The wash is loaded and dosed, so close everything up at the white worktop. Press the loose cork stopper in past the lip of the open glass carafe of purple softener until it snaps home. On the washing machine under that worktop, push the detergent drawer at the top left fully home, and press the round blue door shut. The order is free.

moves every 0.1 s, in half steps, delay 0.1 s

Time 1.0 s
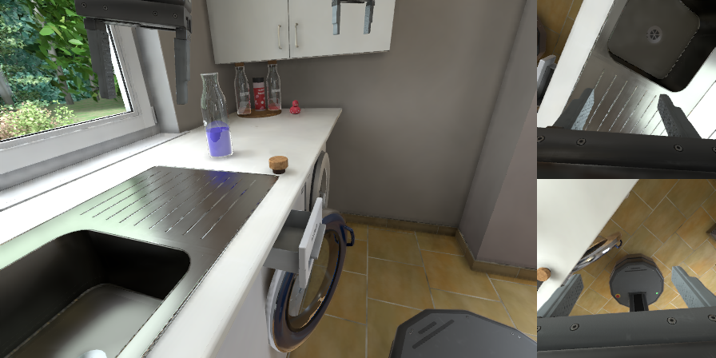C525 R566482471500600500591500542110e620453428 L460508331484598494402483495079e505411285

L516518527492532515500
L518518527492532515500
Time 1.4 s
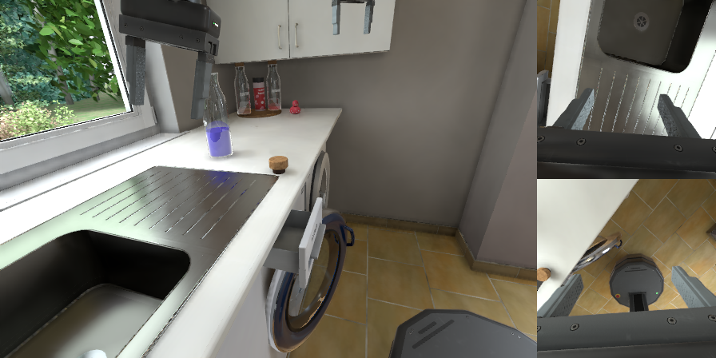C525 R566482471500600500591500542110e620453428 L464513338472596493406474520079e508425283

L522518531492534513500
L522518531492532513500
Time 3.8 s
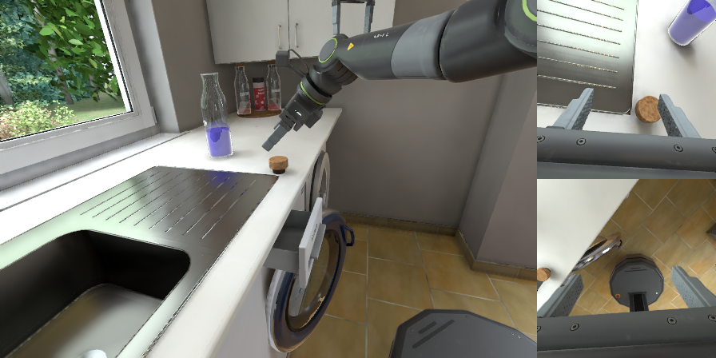C525 R566482471500600500591500542110e620453428 L500539391440570538536482592079e565492304

L531520539492532513500
L525522536492532515500
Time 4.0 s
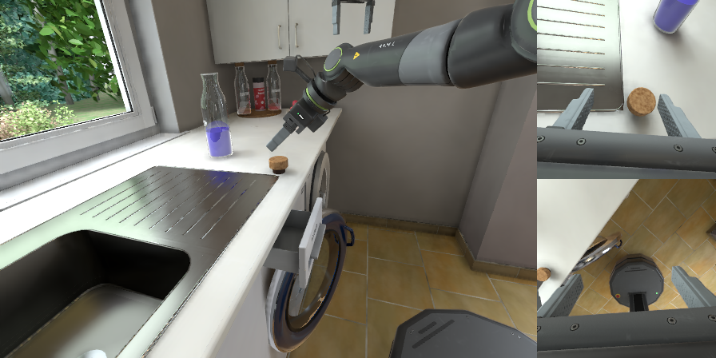C525 R566482471500600500591500542110e620453428 L503542396441569543547487587079e569493307

L518522531492530515500
L511522524492528513500
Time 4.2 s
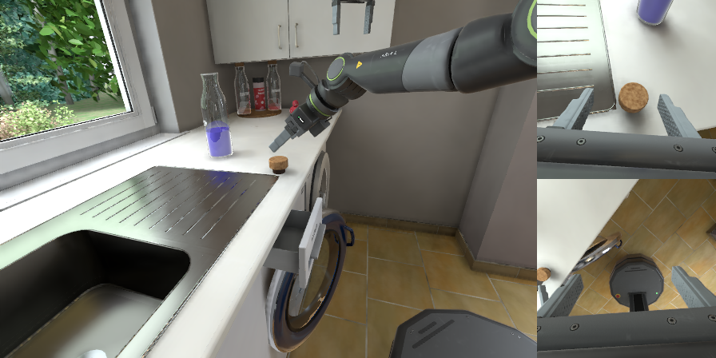C525 R566482471500600500591500542110e620453428 L506545399443567547558493581079e571494309

L506518517495522509500
L503512510497514506500
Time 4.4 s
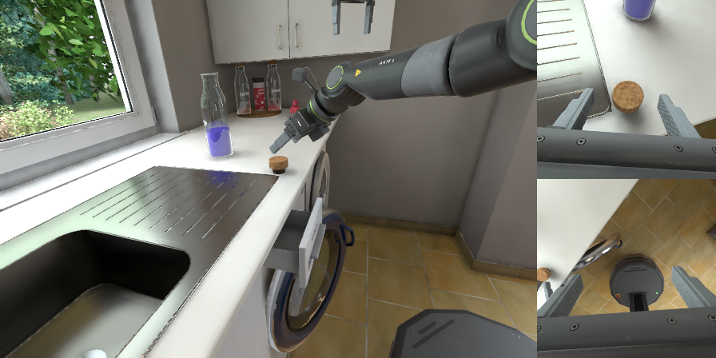C525 R566482471500600500591500542110e620453428 L506547402445566551566498575079e571494311

L501504504499508504500
L502500500
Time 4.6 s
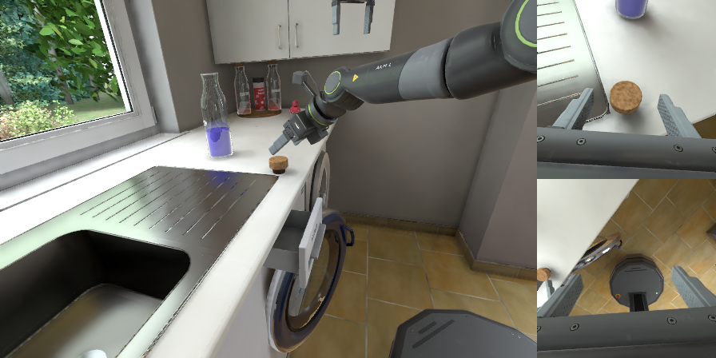C525 R566482471500600500591500542110e620453428 L506548403446565553570500572079e571495311

hold
hold
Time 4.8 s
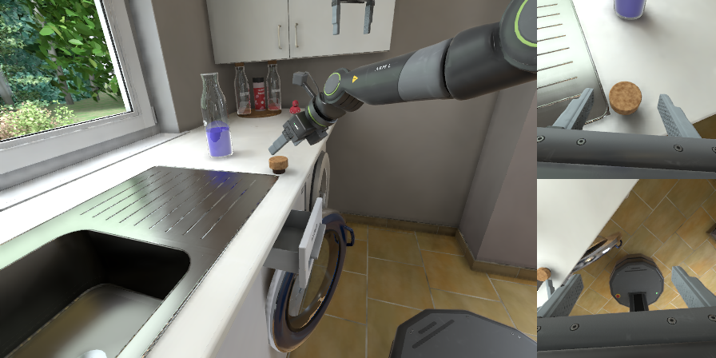C525 R566482471500600500591500542110e620453428 L506549403446565554570500571079e571494311

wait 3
L504496499
hold
hold
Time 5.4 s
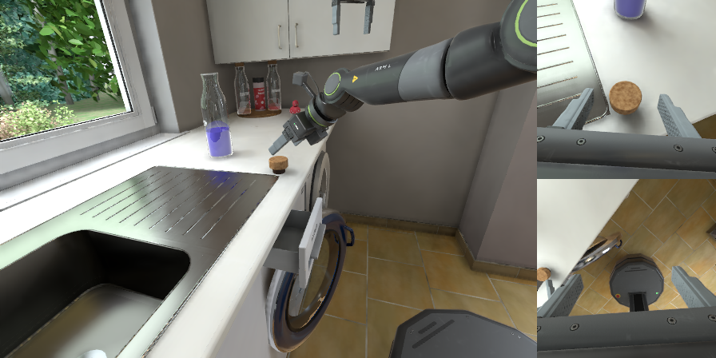C525 R566482471500600500591500542110e620453428 L506548403446565554570500571079e571494311

L502500498
L497510504498500500500
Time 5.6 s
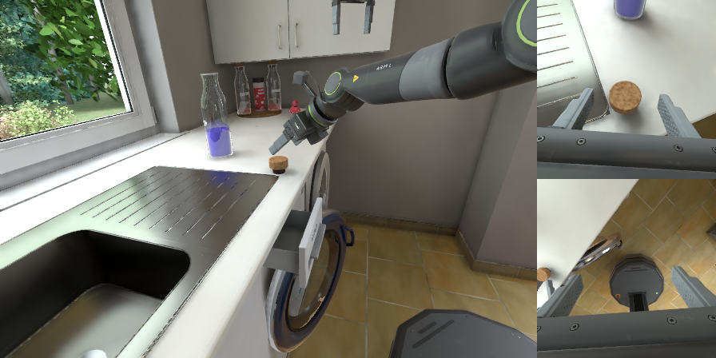C525 R566482471500600500591500542110e620453428 L506548403446565554570500571079e571494311

L493522509
L483538518
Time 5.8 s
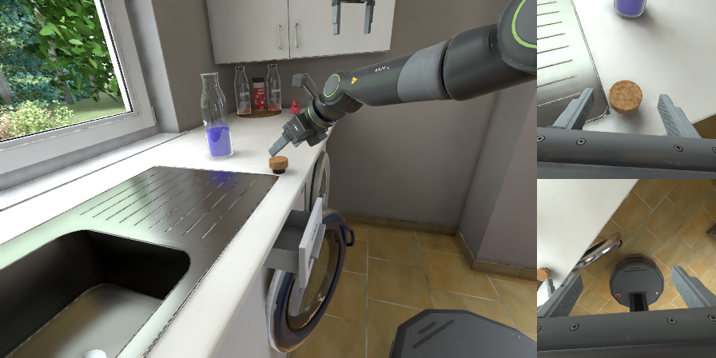C525 R566482471500600500591500542110e620453428 L506550404446565553570500571079e570495312

L478548523
L481540519
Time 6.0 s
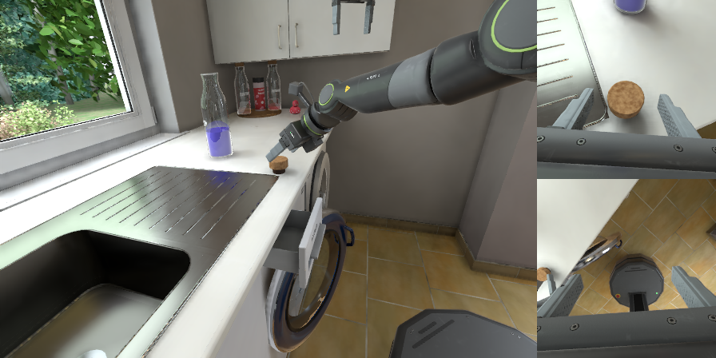C525 R566482471500600500591500542110e620453428 L503555406446565553570500571079e568495315

L488526512
L497512504
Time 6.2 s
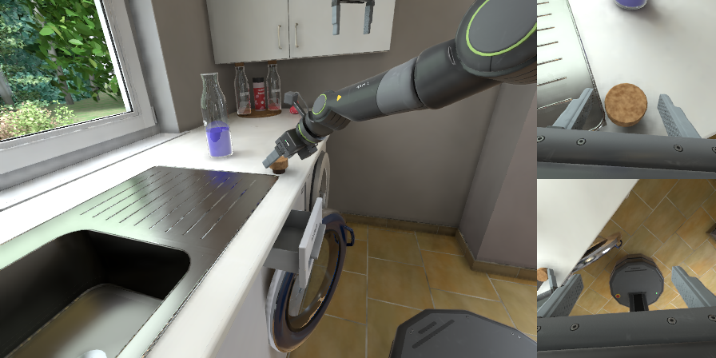C525 R566482471500600500591500542110e620453428 L501560408446565553570500571079e566496319

hold
hold
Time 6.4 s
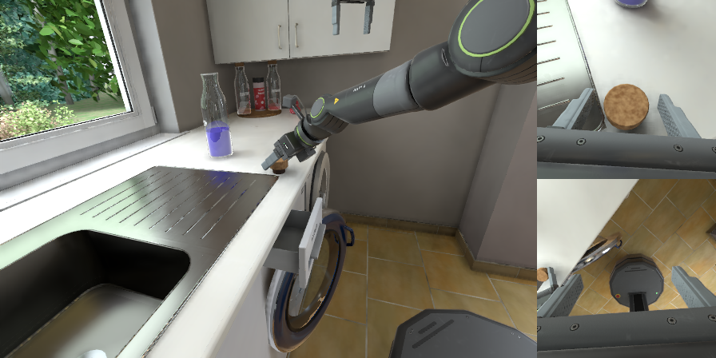C525 R566482471500600500591500542110e620453428 L501561409446565553570500571079e565496321

L502498498500500500460
L502498500500500500460
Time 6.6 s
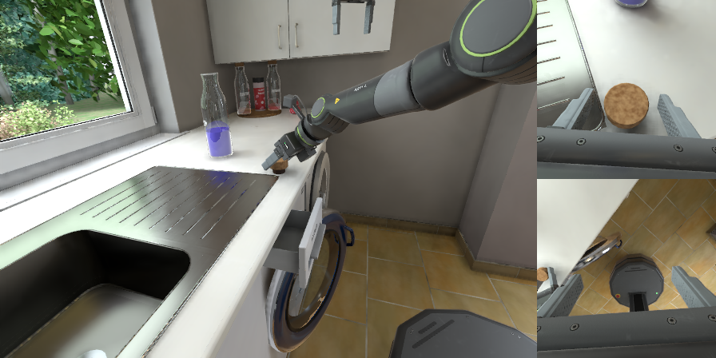C525 R566482471500600500591500542110e620453428 L501561408446565553570500571079e565496321

L502498500500500500460
hold
hold
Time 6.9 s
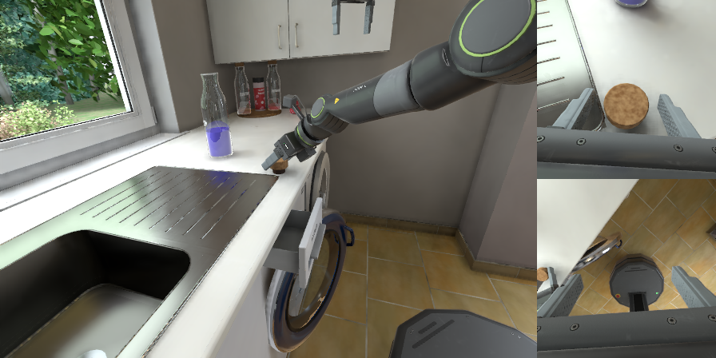C525 R566482471500600500591500542110e620453428 L501561408446565553570500571079e565496321

L502498498500500500460
L502498498500500500460
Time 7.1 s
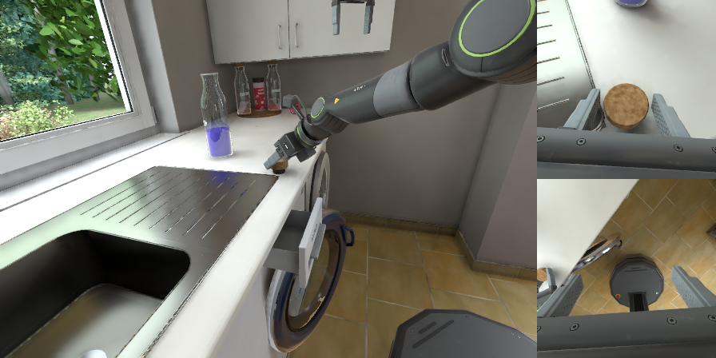C525 R566482471500600500591500542110e620453428 L501561408446565553570500571056e565496321

L502498498500500500490
L502498498500500500490
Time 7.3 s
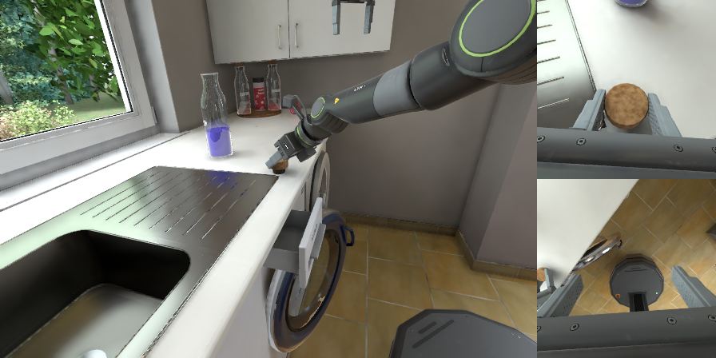C525 R566482471500600500591500542110e620453428 L501561408446565553570500571050e565496321

L502498498500500500490
hold
hold
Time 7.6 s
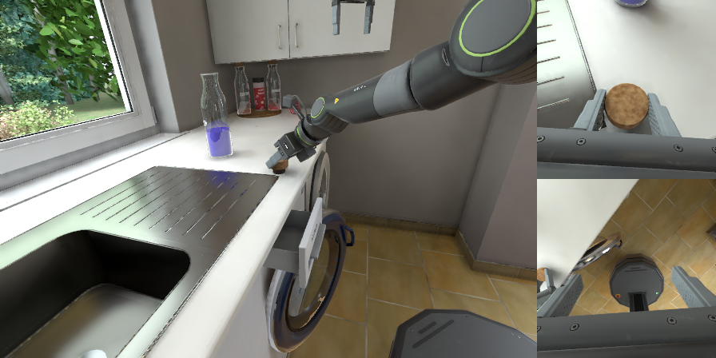C525 R566482471500600500591500542110e620453428 L501561408446565553570500571049e565496321

hold
hold
L502484500
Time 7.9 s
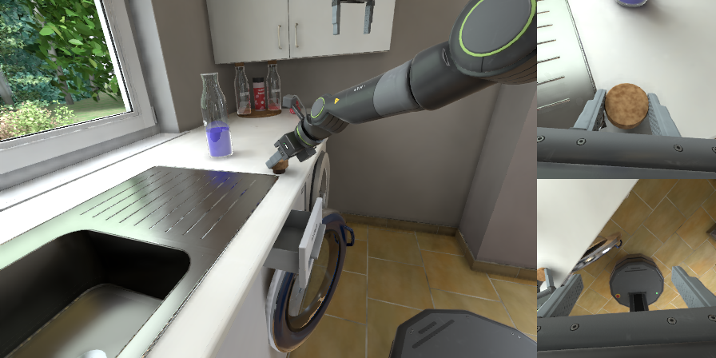C525 R566482471500600500591500542110e620453428 L501561408446565553570500571049e565496321

L500468502
L488446510
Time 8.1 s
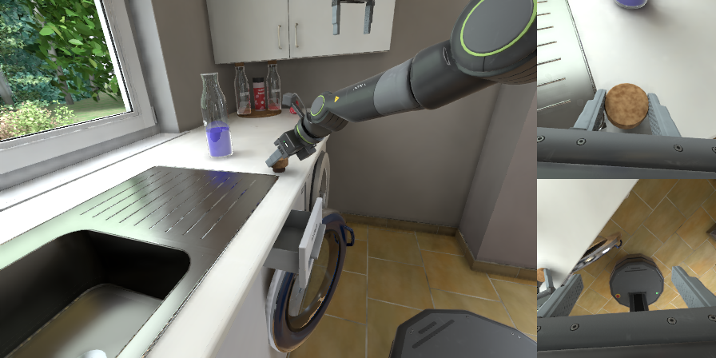C525 R566482471500600500591500542110e620453428 L501559408446566553570500571049e565496320

L476426523500498502500
L465416535500496502500
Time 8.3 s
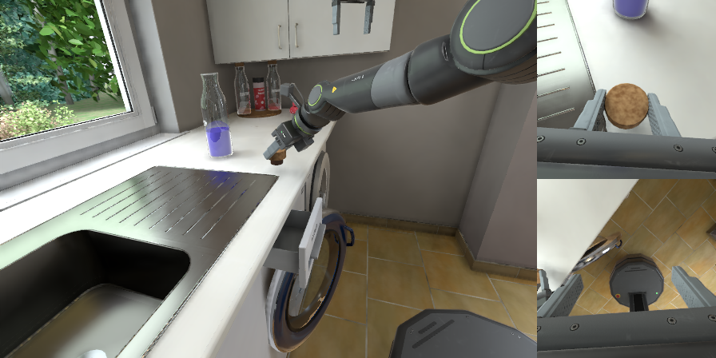C525 R566482471500600500591500542110e620453428 L499552410446565553570500571049e564495319

L458414542502494500500
L455410546
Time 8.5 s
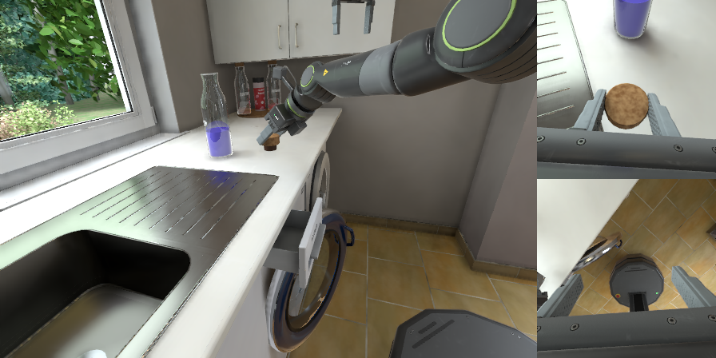C525 R566482471500600500591500542110e620453428 L494543414445565552569500573049e560495321

L457410544500496500500
L459410545
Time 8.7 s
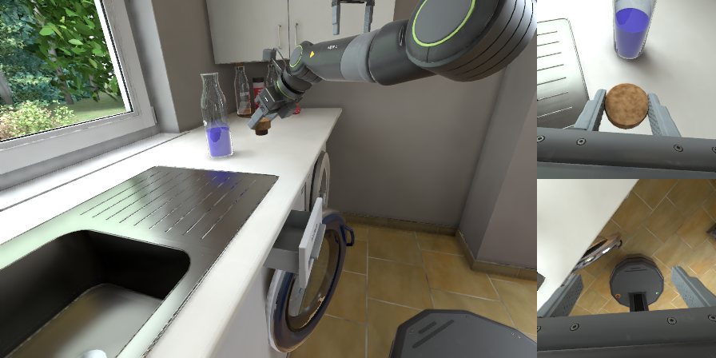C525 R566482471500600500591500542110e620453428 L489533419444565551568500574049e554494324

L459408545500496502500
L459408543
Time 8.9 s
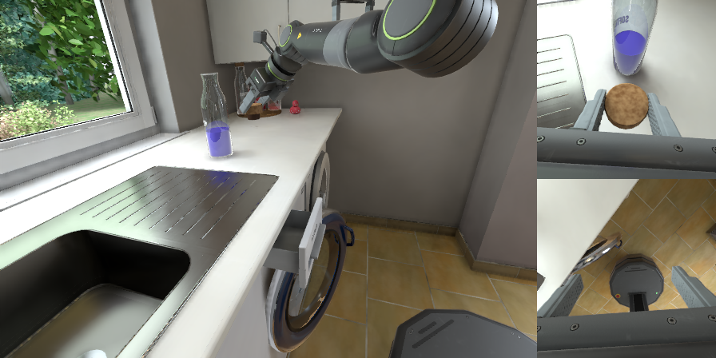C525 R566482471500600500591500542110e620453428 L484524425443565551567500574049e548492329

L461408543500496500500
L462408541
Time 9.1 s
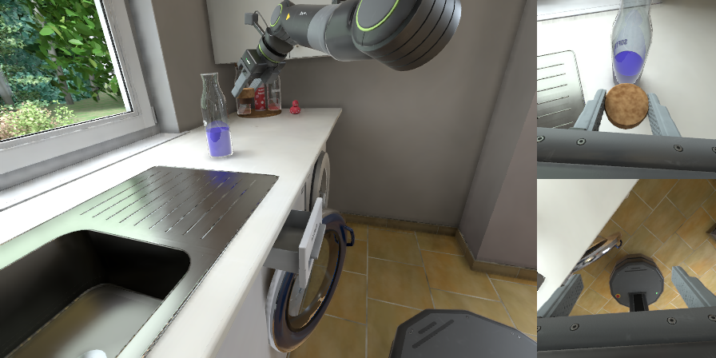C525 R566482471500600500591500542110e620453428 L480514429443565550566500575049e541490334

L464408541500496500500
L464416541
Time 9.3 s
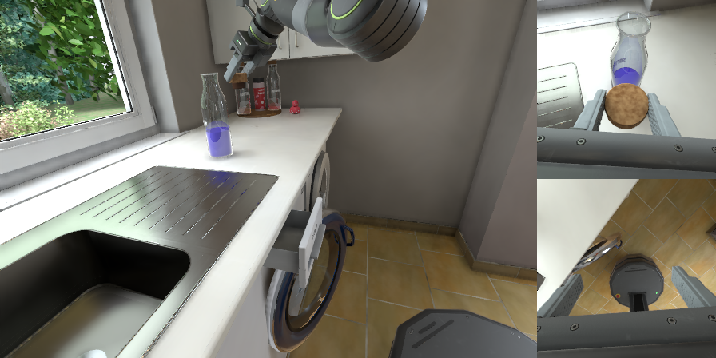C525 R566482471500600500591500542110e620453428 L475504434442565549565500576049e535486339

L464428537500498500500
L474450529500498500500
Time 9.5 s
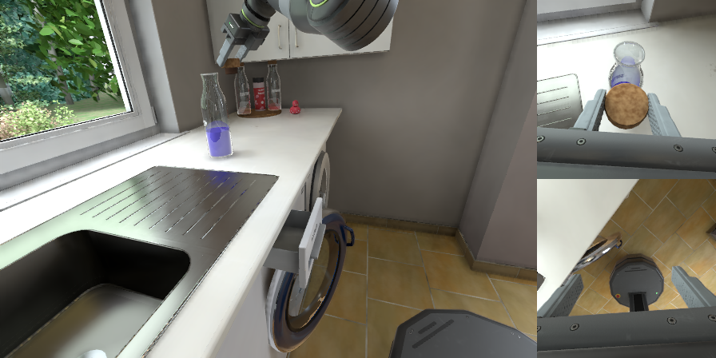C525 R566482471500600500591500542110e620453428 L471495439442565548564500577049e529482345

L483470518
L493486507
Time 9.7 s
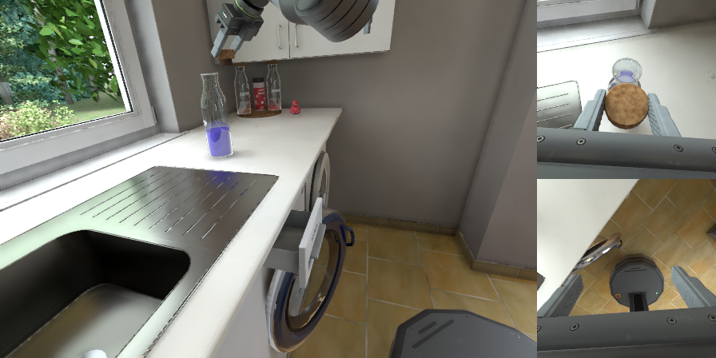C525 R566482471500600500591500542110e620453428 L468491442442566548563500577049e525479350

hold
hold
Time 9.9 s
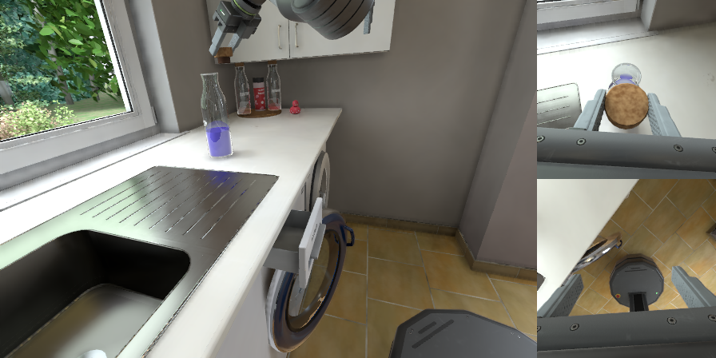C525 R566482471500600500591500542110e620453428 L467490442442566548563500577049e524478351

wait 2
L493498507
L481498518
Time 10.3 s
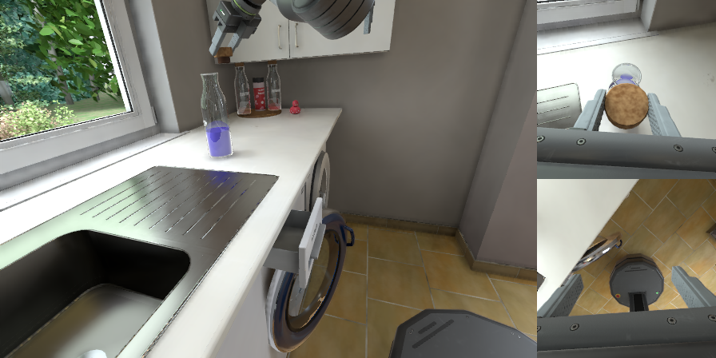C525 R566482471500600500591500542110e620453428 L467490442441565548563500577049e524478351

L465498529
L454500538
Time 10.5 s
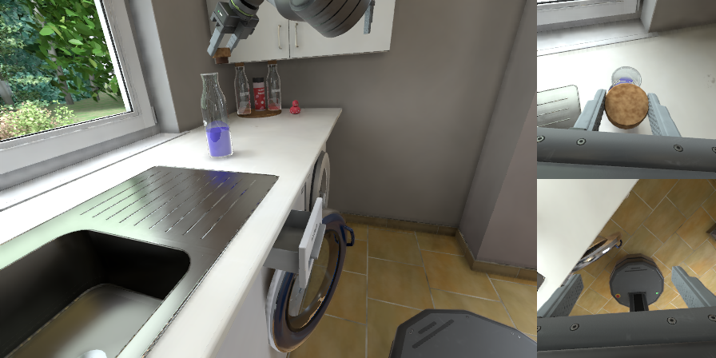C525 R566482471500600500591500542110e620453428 L465490444442565548563500577049e524476353

L454502538
L461506533502500502500
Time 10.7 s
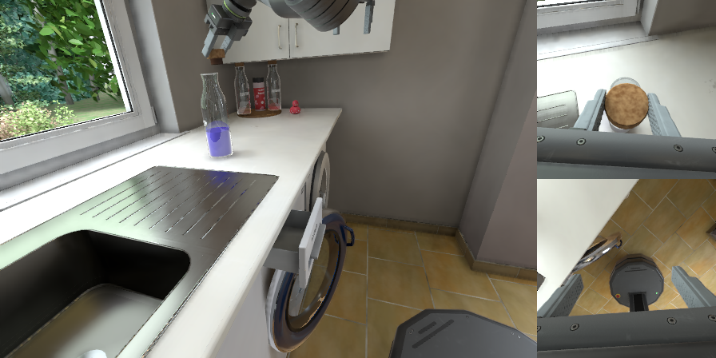C525 R566482471500600500591500542110e620453428 L459491449442566548563500577049e522473358

L477514519
L493522507
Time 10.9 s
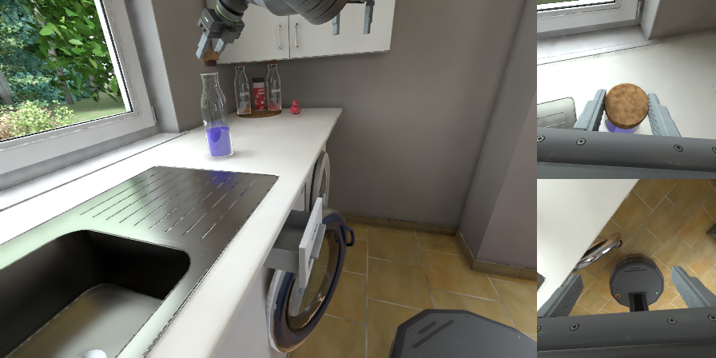C525 R566482471500600500591500542110e620453428 L454492453441565548563500577049e520471362

L500524500
L502526498
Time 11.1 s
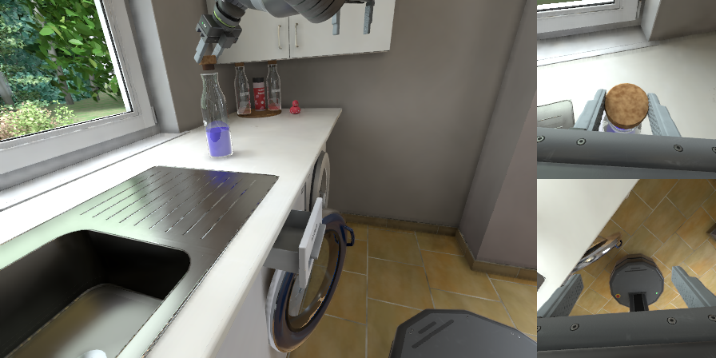C525 R566482471500600500591500542110e620453428 L453494454441565548563500577049e521470364

L502528498
L502526500
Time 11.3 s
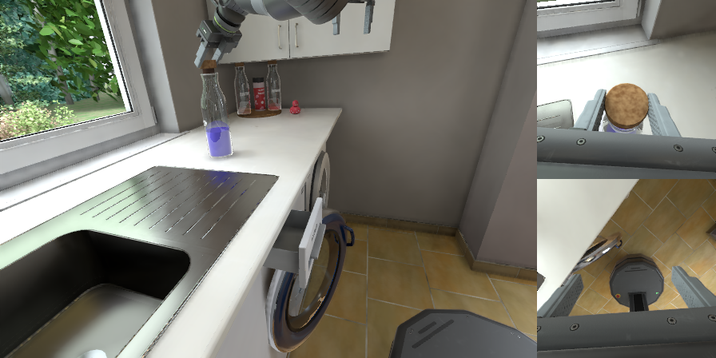C525 R566482471500600500591500542110e620453428 L453498454441565548563500577049e522471364

L502524500
L502532498
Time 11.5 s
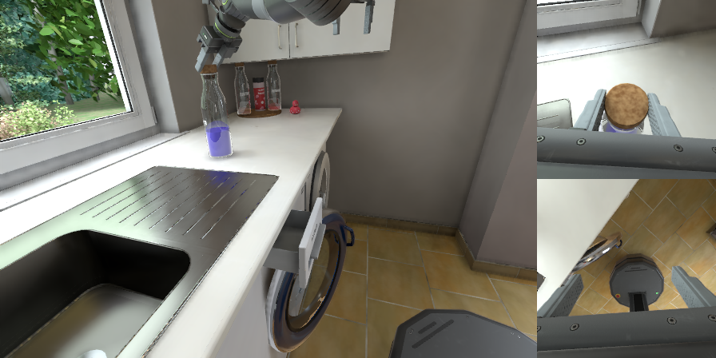C525 R566482471500600500591500542110e620453428 L452500454441564549564500577049e522471364

L500542500
L498550500
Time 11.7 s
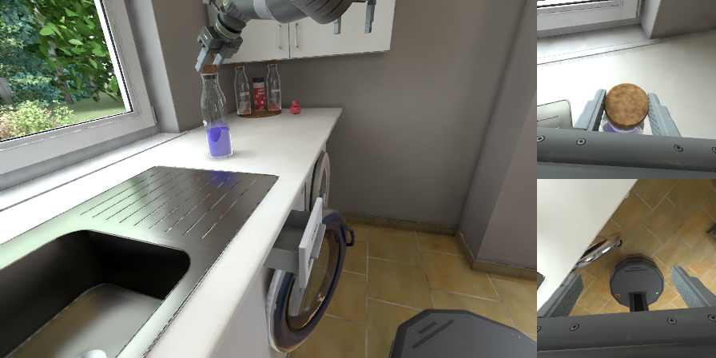C525 R566482470500600500591500542110e620453428 L453500454440563549564500577049e522471364

L498550500497498495500
R495504505
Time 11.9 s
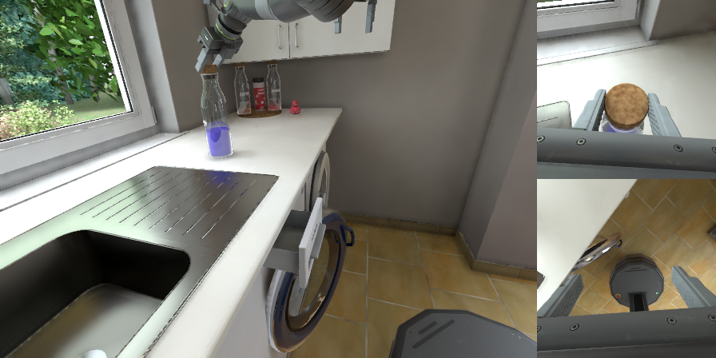C525 R567482470500600500591500542110e620453428 L453500454440562550564500577050e523471365

hold
hold
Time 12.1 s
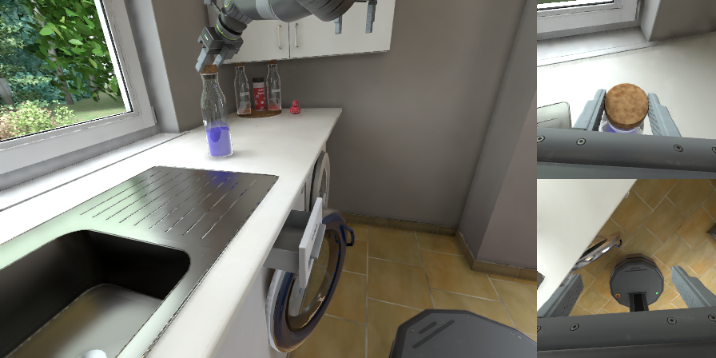C525 R567482470500600500591500542110e620452428 L453500455439562550564501577049e523471366

L501538496497498493500
L503524496497498495500
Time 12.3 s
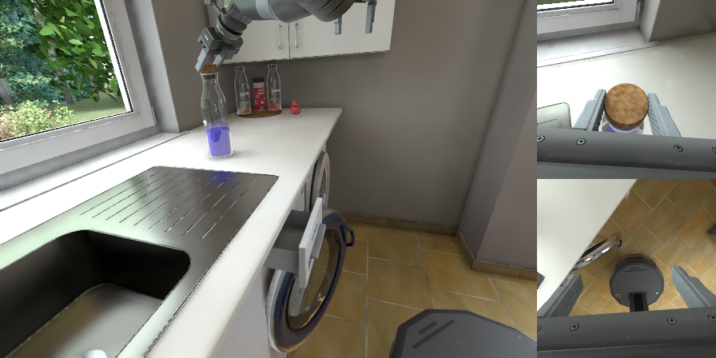C525 R567482470500600500591500542110e620452429 L453500455439562550564501577049e523471366

L502512498499500496500
L502502498498500498500
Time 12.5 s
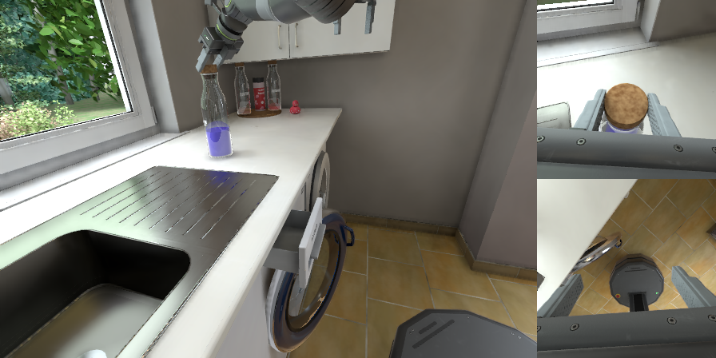C525 R566482470500600500591500542110e620453429 L453500455439562550564501577049e523472365

L505498497
R507496497 L507494497500500500500
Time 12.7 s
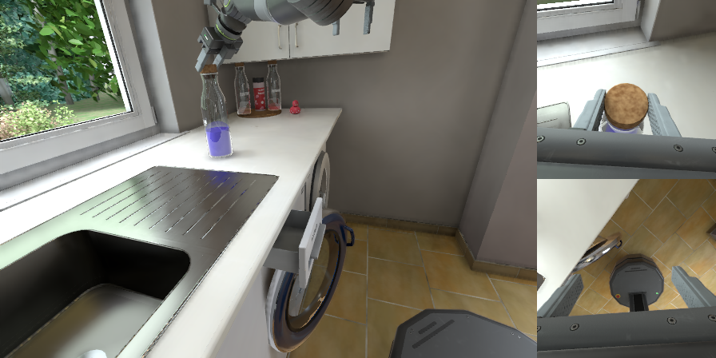C525 R565483471500600500591500542110e620453428 L452500455439562549564501577050e523472365

hold
hold
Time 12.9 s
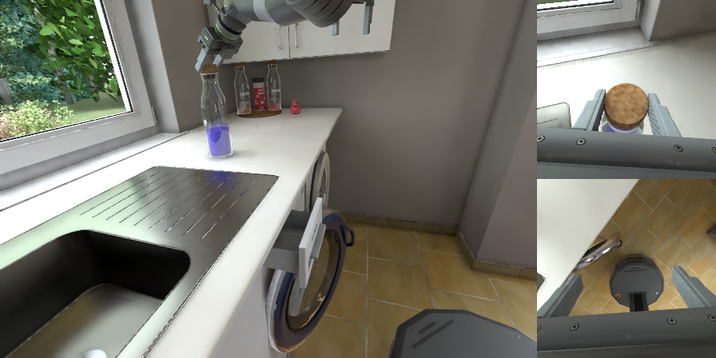C525 R565482471500600500591500542110e620453428 L452500455439562549564501577050e523472364

hold
hold
